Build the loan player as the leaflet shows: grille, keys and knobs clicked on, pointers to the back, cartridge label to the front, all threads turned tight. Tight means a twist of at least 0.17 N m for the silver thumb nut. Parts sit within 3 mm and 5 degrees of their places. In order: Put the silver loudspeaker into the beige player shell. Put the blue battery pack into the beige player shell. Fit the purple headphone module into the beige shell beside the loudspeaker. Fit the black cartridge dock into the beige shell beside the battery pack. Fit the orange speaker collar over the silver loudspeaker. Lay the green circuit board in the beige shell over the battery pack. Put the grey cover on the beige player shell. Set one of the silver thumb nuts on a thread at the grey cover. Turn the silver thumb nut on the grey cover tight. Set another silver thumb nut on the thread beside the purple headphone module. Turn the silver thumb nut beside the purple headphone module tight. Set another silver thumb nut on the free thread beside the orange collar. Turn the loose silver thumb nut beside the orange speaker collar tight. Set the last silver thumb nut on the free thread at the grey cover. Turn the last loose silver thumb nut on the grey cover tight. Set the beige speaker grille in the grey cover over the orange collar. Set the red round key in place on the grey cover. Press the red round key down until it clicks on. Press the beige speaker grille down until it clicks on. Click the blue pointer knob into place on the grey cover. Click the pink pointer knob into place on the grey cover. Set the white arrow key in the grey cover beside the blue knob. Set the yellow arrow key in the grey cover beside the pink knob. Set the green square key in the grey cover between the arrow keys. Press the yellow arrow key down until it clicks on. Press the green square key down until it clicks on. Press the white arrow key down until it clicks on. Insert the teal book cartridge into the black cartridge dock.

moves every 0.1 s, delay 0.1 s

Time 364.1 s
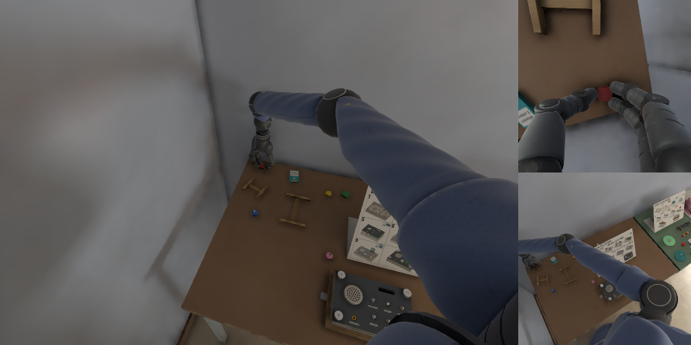C548 R501725467500600500421500562020t500476677i515518678m485518678e550591380

Rt500514494i500491496m500492496
Rt500516494i500490496m500490496
R499498498i500490496
R500495498
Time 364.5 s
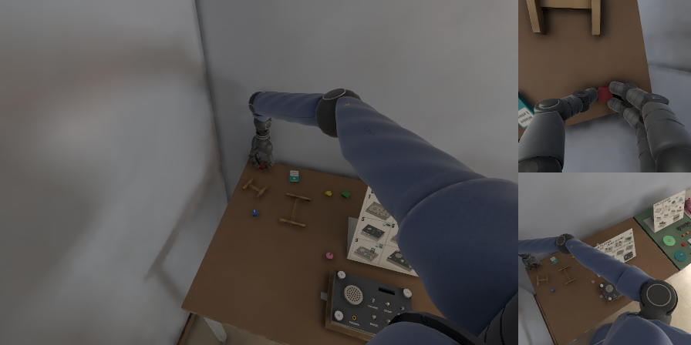C548 R501726467500600500421499562017t500477676i515517678m485516677e550591380

R500492498
R500489498
R499486497
R500484498
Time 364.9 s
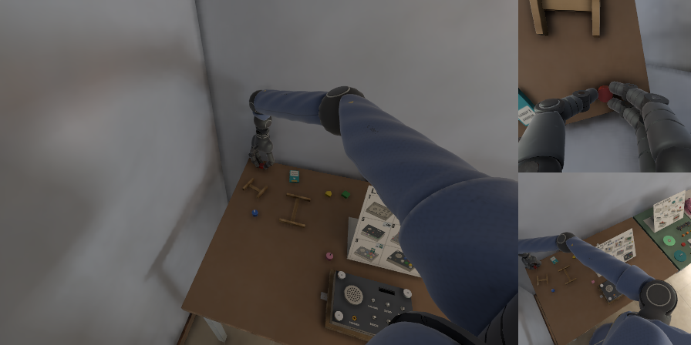C548 R501724467499600501421499562016t500478676i515517678m485516677e553589380

R500488498
hold
hold
hold
